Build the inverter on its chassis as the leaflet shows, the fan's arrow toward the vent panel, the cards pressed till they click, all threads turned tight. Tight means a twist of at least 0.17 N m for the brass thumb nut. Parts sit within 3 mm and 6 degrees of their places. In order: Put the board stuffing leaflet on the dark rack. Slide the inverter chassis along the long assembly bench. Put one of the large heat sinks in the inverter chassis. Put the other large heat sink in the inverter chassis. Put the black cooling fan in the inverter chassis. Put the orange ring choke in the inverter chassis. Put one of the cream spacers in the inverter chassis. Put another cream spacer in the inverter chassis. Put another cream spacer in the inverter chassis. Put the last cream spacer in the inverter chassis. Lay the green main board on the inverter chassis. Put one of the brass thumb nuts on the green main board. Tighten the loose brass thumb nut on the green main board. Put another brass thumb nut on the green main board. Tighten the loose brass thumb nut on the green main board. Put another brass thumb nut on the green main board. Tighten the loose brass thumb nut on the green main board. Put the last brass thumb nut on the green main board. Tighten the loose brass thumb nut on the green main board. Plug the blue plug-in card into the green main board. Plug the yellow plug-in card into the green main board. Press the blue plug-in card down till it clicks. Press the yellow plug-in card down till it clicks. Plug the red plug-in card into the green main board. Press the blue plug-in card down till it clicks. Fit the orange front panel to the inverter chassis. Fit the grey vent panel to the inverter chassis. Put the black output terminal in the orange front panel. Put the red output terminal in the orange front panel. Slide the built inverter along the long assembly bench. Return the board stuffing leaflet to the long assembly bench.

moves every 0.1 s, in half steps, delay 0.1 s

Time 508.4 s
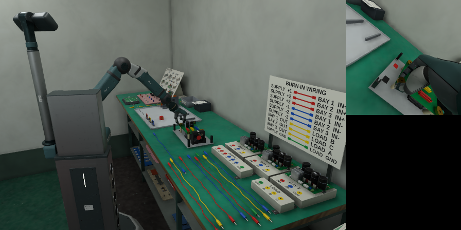C519 R506662671497599510594500534011t516529624i515565626m507545562e423552621

Rt499493500i500507500m500499506
Rt500496500i500504500
Rm499500506
Rm499500506
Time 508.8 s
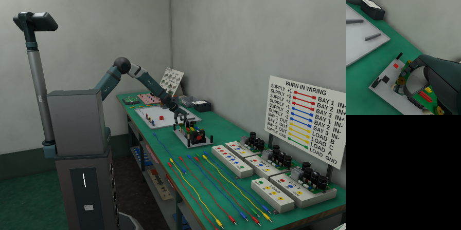C519 R506662671497599510594500534020t515523624i515571626m507544568e423552621

Ri500499500
Rm500500502
Rm500500502
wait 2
R498496498488482495500
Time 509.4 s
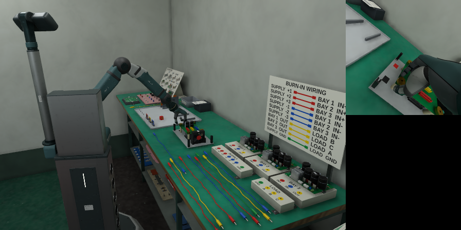C519 R506662671497599510594500534019t516523624i515571626m506544574e423552621

R498494498475462488500
R496496502469452484500
R496500506471452480500
R494500506473454478500
